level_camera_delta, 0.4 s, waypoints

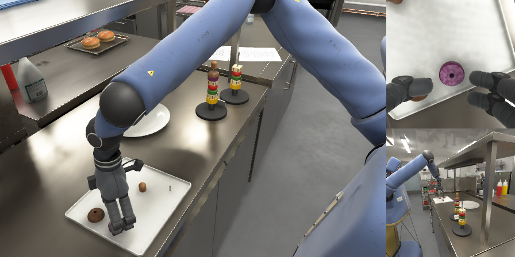R -197 637 474, -5 100 -7, 53 -3 -85, 46, tips 0 -35 159, 15 34 160, -15 34 160. Base. Camera 1552, 1 59 81, 100 -1 0

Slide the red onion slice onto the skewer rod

R500534498500500500501t500499500i500500500m500500500 B500500500
